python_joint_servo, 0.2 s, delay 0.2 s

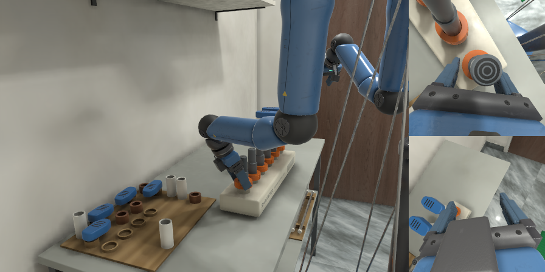R joints 24 -3 131 0 -83 0, 489 -397 370, 65 -29 -71, -40 -91 0, 94. L joints 3 -4 90 26 -94 73, 381 133 105, -11 -44 -89, -97 25 0, 70. Torso joints 824. Base. Camera -384 794 542, 80 -54 -27, -57 -82 -5
right.servo_j([0.421, -0.059, 2.284, 0.004, -1.441, -0.005])
right.gripper.move(0.094)
left.servo_j([0.044, -0.066, 1.565, 0.447, -1.640, 1.268])
left.gripper.move(0.070)
torso.move(0.824)
base.move(0.000, 0.000, 0.000)

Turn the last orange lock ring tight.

right.servo_j([0.419, -0.059, 2.285, 0.001, -1.441, -0.003])
left.servo_j([-0.010, -0.315, 1.789, 0.400, -1.211, 2.112])
